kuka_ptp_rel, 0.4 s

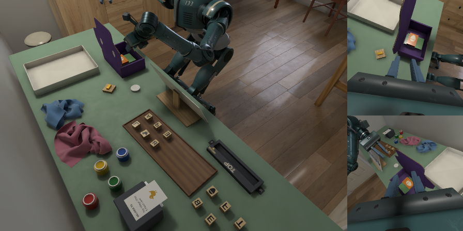R joints 105 45 -67 94 -73 65 1, 523 -90 312, 44 71 -55, 83 -56 -5, 33. L joints 82 35 -38 72 -84 103 -42, 555 191 210, 13 -63 -76, -99 -16 -3, 28. Torso joints 204. Base. Camera 929 1041 788, -38 -53 -76, -81 59 -1

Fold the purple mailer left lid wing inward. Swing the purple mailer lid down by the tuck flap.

R: PTP_REL {A1 -2.82, A2 -5.78, A3 3.42, A4 -19.71, A5 10.73, A6 8.20, A7 -25.10}
R: GRIP(28.2)
L: PTP_REL {A1 13.05, A2 -13.41, A3 -9.57, A4 -30.72, A5 -4.13, A6 5.56, A7 -19.89}
SET_torso({t1 -1.9})
